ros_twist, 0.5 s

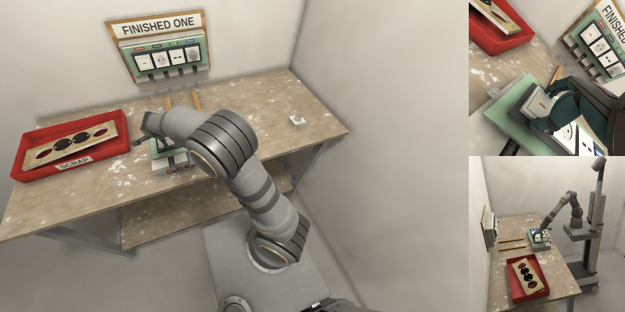R 534 231 88, 2 1 -100, 100 -2 2, 53, tips 12 8 104, 21 73 106, 6 73 105. Base. Camera 8 135 642, 54 -20 -82, -34 -94 0

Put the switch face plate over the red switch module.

twist: {linear: {x: 0.003, y: -0.003, z: -0.003}, angular: {x: 0.00, y: 0.00, z: 0.00}}
gripper: {position: 0.040}
thumb: {thumb_x: -0.007, thumb_y: -0.080, thumb_z: 0.022}
index: {index_x: 0.004, index_y: 0.041, index_z: 0.005}
middle: {middle_x: 0.001, middle_y: 0.040, middle_z: 0.010}
cmd_vel: {linear: {x: 0.000, y: 0.000}, angular: {z: 0.000}}
